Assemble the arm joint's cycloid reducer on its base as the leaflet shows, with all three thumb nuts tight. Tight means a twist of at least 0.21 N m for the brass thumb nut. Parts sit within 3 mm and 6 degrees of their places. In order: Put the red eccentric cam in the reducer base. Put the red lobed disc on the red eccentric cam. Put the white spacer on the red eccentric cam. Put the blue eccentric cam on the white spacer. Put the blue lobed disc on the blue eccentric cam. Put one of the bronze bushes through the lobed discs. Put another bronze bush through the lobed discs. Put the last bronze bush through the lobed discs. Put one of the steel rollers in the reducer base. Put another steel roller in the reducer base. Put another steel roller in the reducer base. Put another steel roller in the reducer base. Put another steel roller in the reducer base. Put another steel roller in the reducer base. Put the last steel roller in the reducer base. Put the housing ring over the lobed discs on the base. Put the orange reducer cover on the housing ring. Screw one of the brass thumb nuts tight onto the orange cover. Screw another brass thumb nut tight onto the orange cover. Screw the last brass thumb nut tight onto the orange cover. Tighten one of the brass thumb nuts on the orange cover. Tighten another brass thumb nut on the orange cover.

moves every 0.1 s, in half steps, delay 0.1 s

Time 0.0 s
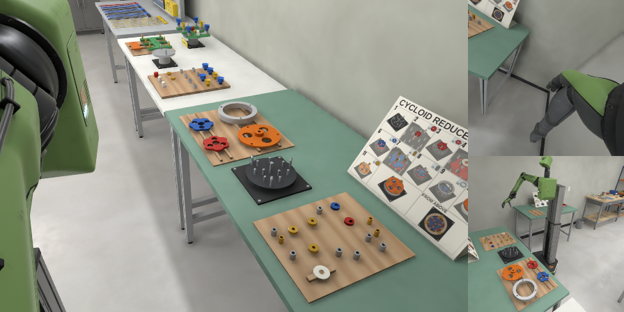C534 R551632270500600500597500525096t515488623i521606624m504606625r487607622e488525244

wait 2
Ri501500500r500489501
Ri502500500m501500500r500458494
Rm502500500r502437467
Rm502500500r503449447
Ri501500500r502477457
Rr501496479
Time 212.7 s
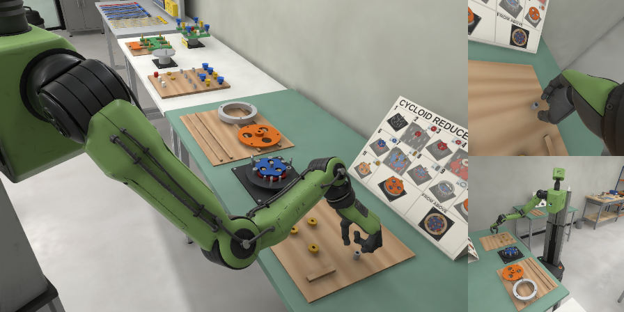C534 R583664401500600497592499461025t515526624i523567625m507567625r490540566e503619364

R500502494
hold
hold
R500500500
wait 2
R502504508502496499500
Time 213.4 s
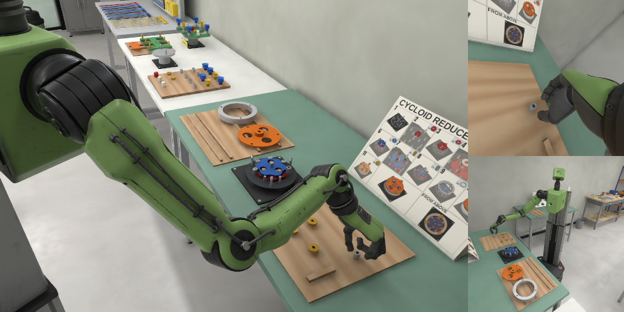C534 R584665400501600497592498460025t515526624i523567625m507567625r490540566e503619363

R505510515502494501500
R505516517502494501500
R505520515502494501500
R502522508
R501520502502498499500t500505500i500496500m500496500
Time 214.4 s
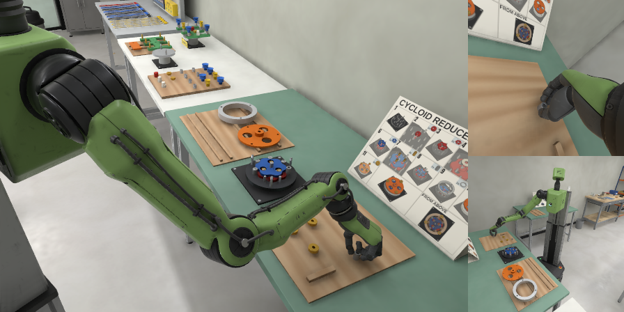C534 R585672403500600500594500465012t515533624i523560625m507561625r490540566e502620366

Rt499500500i500494500m500495500
Rt500502499i500498499m500499499
Rt500507498i499498499m500498499
Rt501513496i499497498m499497498r500500497
Rt502513496i499495498m499496498
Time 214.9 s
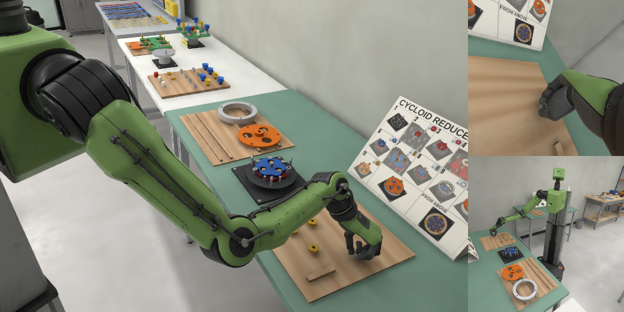C534 R585671403500600500594500465008t515534624i524558626m507558625r490540565e502620366

Rm499495498r500500497
R498498501i499493498r500500497
R499484502t501510497m500495498
R501468502498502499500r500500497
R499456502498504499500
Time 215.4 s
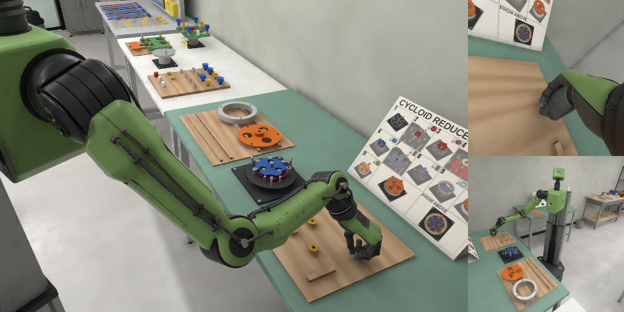C534 R585669404500600500594499465006t515536624i524558626m506557625r490540561e503620366

R494448508496502499500r500501497
R480434525494494502500
R464424547495484504500
R451432565495472506500r500501498
R441444579495464506500
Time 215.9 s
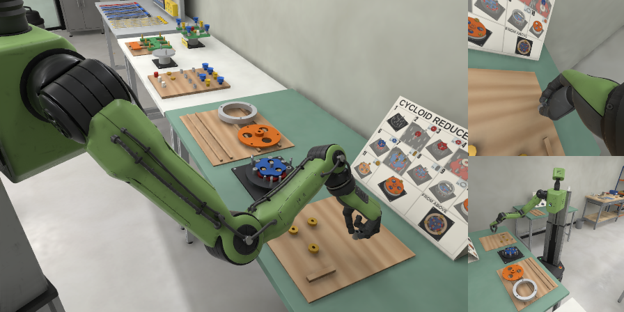C534 R580652411500600496596499472006t515536624i524558626m506557625r490541557e504619368

R434458585497458505500
R431468588499456504500
R431476590501454504500
R430482593503454503500
R428490593503452503500
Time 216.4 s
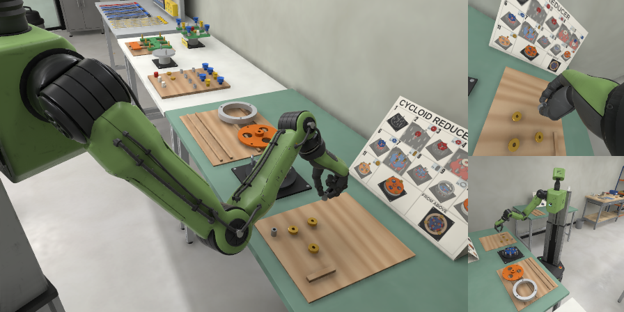C534 R562642434499600494599502513006t515536624i524558626m506557625r490542556e497625381

R428498593504452501500
R428506593506454500500
R426514592505456503500
R428524591504456501500
R433534588506458500500
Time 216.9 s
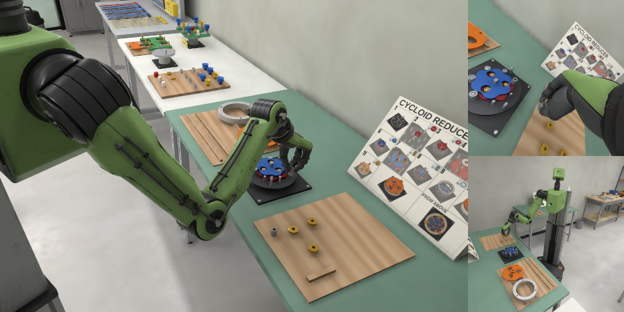C534 R542643459500600497584502554006t515536624i524558626m506557625r490542556e483631396

R443550572504466501500
R454562556504474501500
R473556534502486501500i498493497r500501500
R486542515502494501500
R495524504
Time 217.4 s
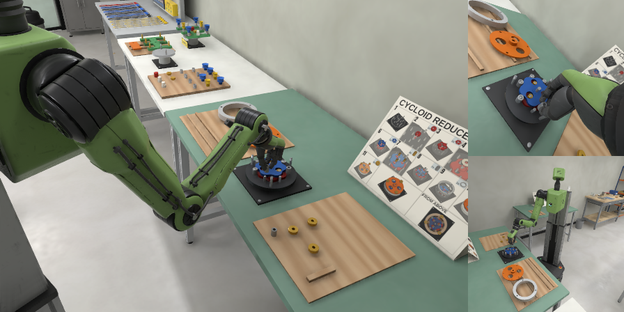C534 R531657474500600500568500573006t515536624i524557625m506557625r490543556e472633401

R498508501500500500500
hold
hold
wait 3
R500506500
R502510499
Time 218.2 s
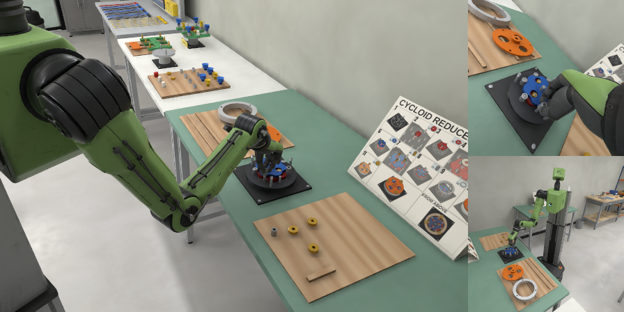C534 R530659474500600500568500573006t515536624i524557625m506557625r490543556e472634401

R501514498
R499512498
R499508498
R500502500
hold
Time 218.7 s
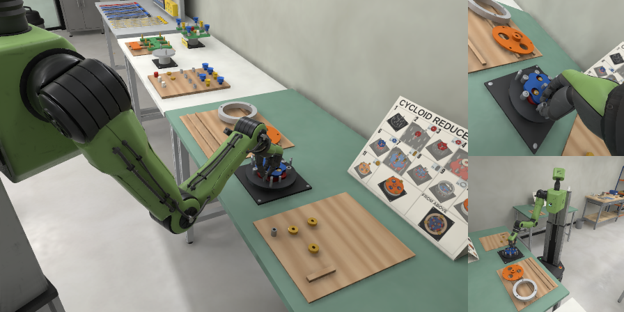C534 R530662474500600500568500573006t515536624i524557625m506557625r490543556e471634400

hold
hold
R500502500
R500504500t501508498i499494498m500497499
Rt500503499i500498499m500499499
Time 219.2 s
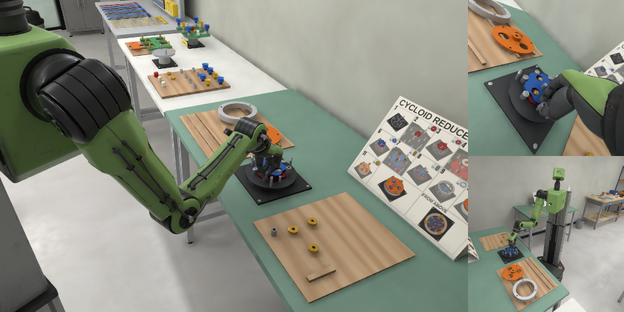C534 R530662474500600500568500573006t515536624i524557625m506557625r490543556e471634400

Rt500499500i500501500m500501500
Rt500498500i500502500m500502500
Rt500497500i500504500m500503500
Rt500496500i500504500m500504500
Rt500497500m500504500
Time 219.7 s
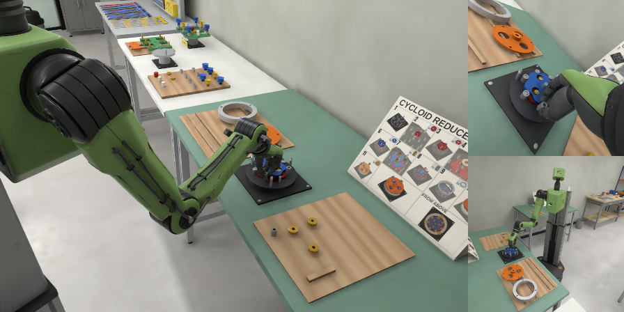C534 R530662474500600500568500573012t515533624i524561625m506560625r490543556e471634400

Rr500498505
R498498501i500501500r500497506
R498482501m500501500r500498507
R499464496502502499500r500499505
R503454476502508499500r500500504
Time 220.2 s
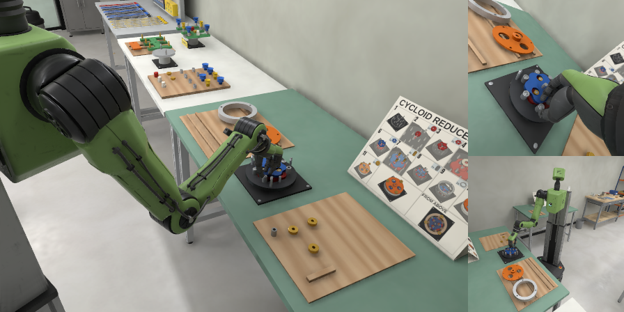C534 R530660474500600500568500573018t515530624i524563625m506563625r490540562e472634400

R506456450502516499500t500496500i500504500m500504500
R507474420502526499500
R508492397502532501500r500500501
R509506386502534499500
R511514386499534498500
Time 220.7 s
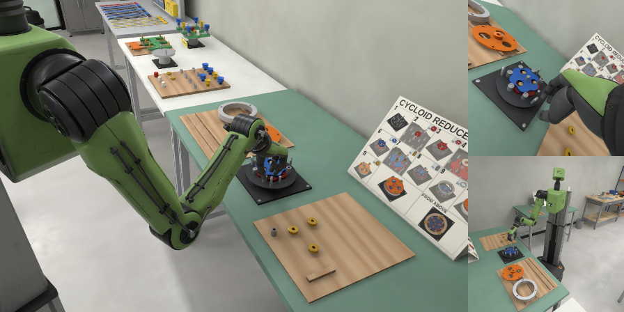C534 R532652455501600503582497557025t515527624i524567625m506567625r490540566e474637381

R510522388498532499500
R511528392497530497500
R509534401495526497500
R508536416494520500500
R506536444496514501500
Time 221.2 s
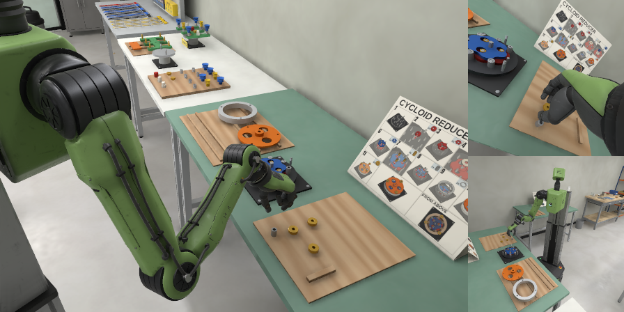C534 R534660425503600500595497532026t515526624i524567625m506568625r490540566e475633353

R505532467
R502518487498502501500
hold
hold
R500500500
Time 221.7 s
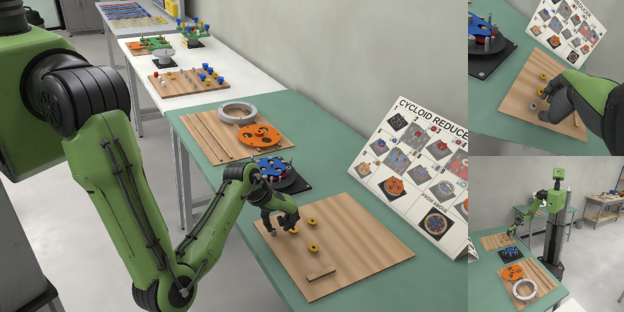C534 R535665419503600498596498527026t515526624i524567625m506568625r490540566e475632349

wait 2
R499504509501498502500
R495510516502496501500
R493516517502496501500
R493520512501496502500
R497522509501498502500
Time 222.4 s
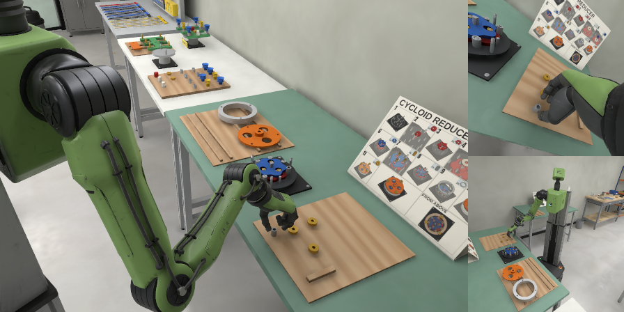C534 R534668422501600500595499530026t515526624i524567625m506568625r490540566e473634351

R499522502501498502500t500505500i500496500m500496500
R500512500i500495500m500495500
Rt500505500
Rt500504500i499495500m500495500
Rt500504500i499495500m500495500
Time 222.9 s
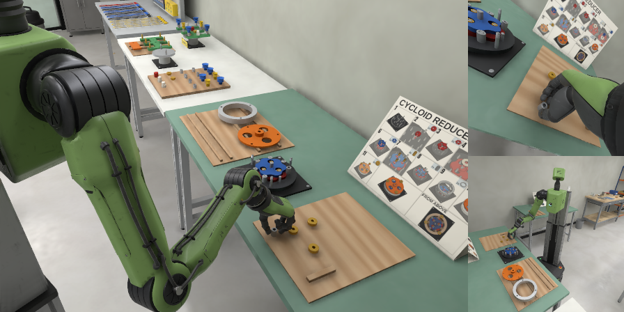C534 R533672423500600500595500531016t515531624i524563625m506563625r490540566e472634352

Rt500504500i500495500m500495500
Rt500504500i500495500m500495500
Rt500501500i500499500m500499500
Rt501505498i499498499m500498499r500500499
Rt501510497i499496498m500497498r500500497
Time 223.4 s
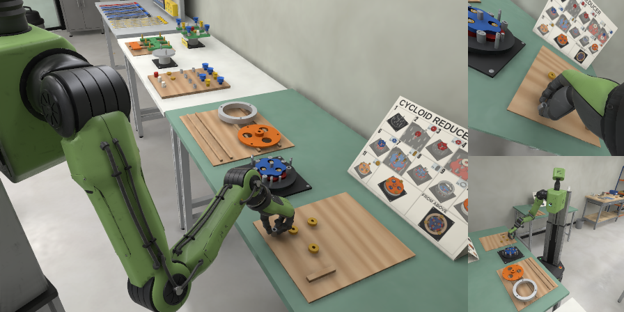C534 R533671423500600500595500531010t515533625i524559626m506558626r490540566e472634352

Rt501512496i499494498m500495498
Ri499494498m500496498r500500497
R500498500i499494498m500495498r500500497
R500484500
R499470502499502498500r500500497
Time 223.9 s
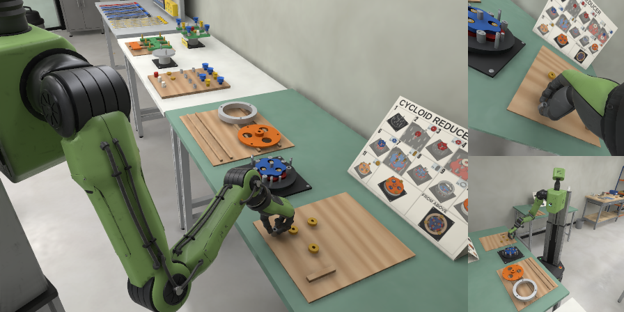C534 R533671422500600500595500531007t515536624i524558625m506558625r490540562e472634352

R501464510501500498500r500501497
R503462524501496498500
R508466554502490499500r500501497
R514472586502484501500
R517476604502480501500
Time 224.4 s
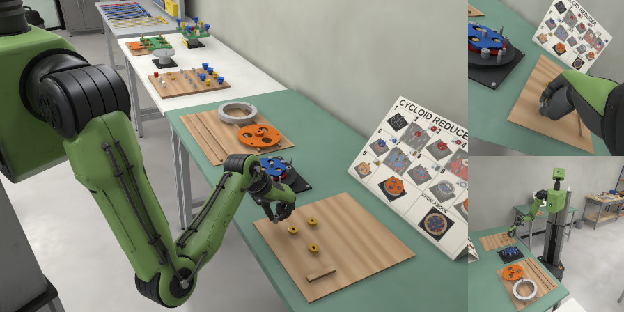C534 R535662431502600501593498535007t515536624i524558625m506558625r490542557e475636364

R519480609502476501500m500494497r500501499
R520486611501474502500
R518488607498474501500
R517492602498474501500
R514500592498476501500
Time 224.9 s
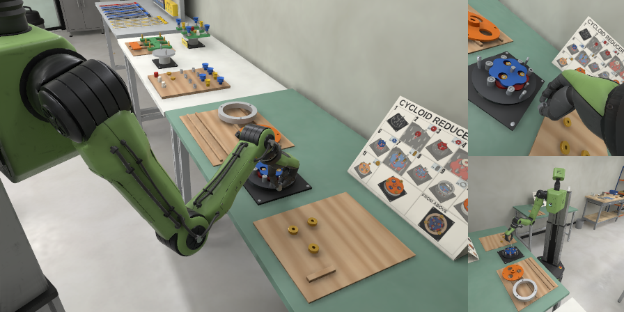C534 R540657461500600501583500556007t516536624i524558625m506557625r490543556e479633394

R510506568500482500500
R507510542499490498500
R503508518
R499502504502498499500
R498500501502500499500
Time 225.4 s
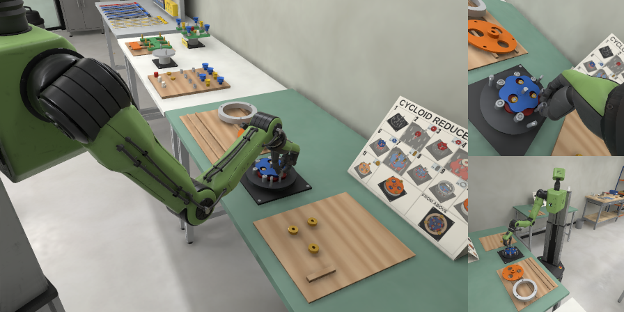C534 R543659474500600500576500566007t516536624i524558625m506557625r490543556e481630402

hold
R500500500
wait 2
R499506498
R499512498
R499514498
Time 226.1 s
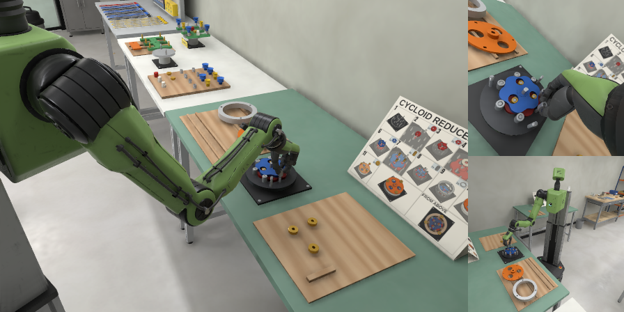C534 R542660474500600500576500565007t516536624i524558625m506557625r490543556e480630402

R499512498
hold
R498502501
hold
hold
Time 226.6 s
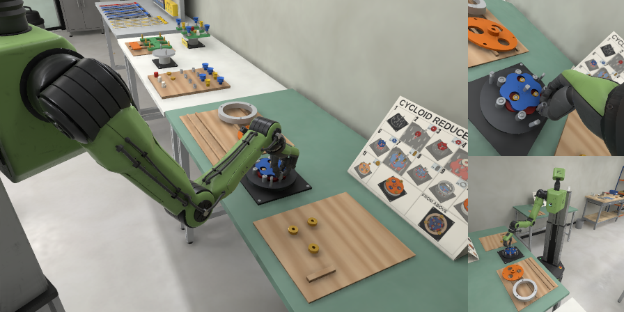C534 R542662474500600500576500565007t516536624i524558625m506557625r490543556e480630402

hold
R500502500
R500504500t499507498i499495499m500496499
Rt500502499i500498499m500499499
Rt500499500i500501500m500501500
Rt500498500i500503500m500502500
